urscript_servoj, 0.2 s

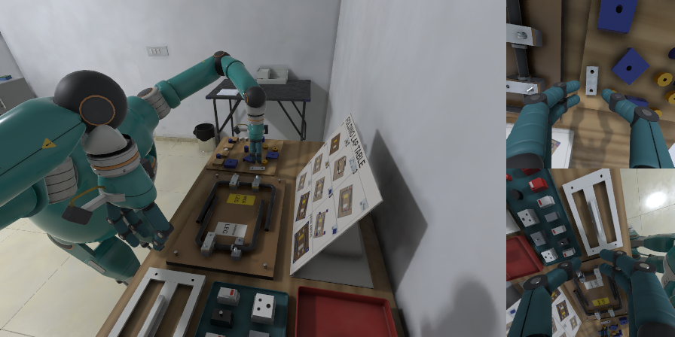R joints 116 101 -52 112 117 -112 -119, 406 -345 238, 0 0 -100, -97 25 0, 26, tips 0 -22 145, 12 21 147, -12 20 147. L joints 132 78 -100 112 -75 77 154, 486 223 68, 0 0 -100, -10 99 0, 31, tips 0 25 146, 12 -23 147, -12 -23 146. Torso joints 355. Base. Camera 647 -591 563, -18 82 -55, 98 19 -4
servoj([2.0176, 1.7545, -0.9159, 1.9558, 2.0383, -1.9481, -2.0722]) # right
rq_move(203) # right
set_thumb([0.000, -0.022, 0.145]) # right
set_index([0.012, 0.021, 0.147]) # right
set_middle([-0.012, 0.020, 0.147]) # right
servoj([2.3094, 1.3664, -1.7455, 1.9592, -1.3054, 1.3426, 2.6850]) # left
rq_move(192) # left
set_thumb([0.000, 0.025, 0.146]) # left
set_index([0.012, -0.023, 0.147]) # left
set_middle([-0.012, -0.023, 0.146]) # left
set_torso([0.355])
set_base([0.000, 0.000, 0.0000])

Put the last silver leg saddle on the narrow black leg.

servoj([2.0450, 1.7479, -0.9053, 1.9415, 2.0461, -1.9755, -2.0651]) # right
set_middle([-0.012, 0.021, 0.147]) # right
servoj([2.3177, 1.3735, -1.7448, 1.9675, -1.3108, 1.3425, 2.6883]) # left
rq_move(193) # left
set_torso([0.347])
set_base([0.000, 0.000, 0.0001])
